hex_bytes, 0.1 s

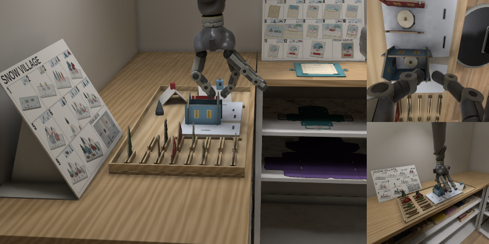R 85 418 1578, 7 100 -1, 99 -7 -13, 12, tips 0 -18 175, 30 120 162, 0 17 178, -30 124 158. Base. Camera 531, -1 31 95, 100 2 0

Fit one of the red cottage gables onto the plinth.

7F580A7DB800800800EAE800800800800800800800800800800800800800800800
